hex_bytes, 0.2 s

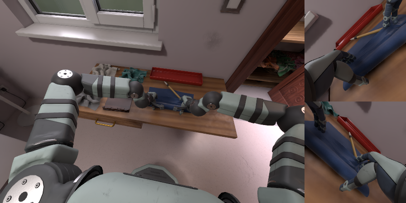R 170 583 369, -16 98 9, 16 -6 98, 81, tips 12 -8 104, 18 86 105, 3 86 105, -12 75 104. L 15 586 394, 17 98 2, -17 5 -98, 68, tips 13 -3 106, 18 -83 105, 3 -84 105, -10 -84 102. Base. Head 10 55. Camera 1408, 0 82 57, 100 0 0

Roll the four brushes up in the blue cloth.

81480476D8008008000008008008008008008008008008007F882380181E8027568008008001167FF8437F3800800800800800800800800800800800800800800
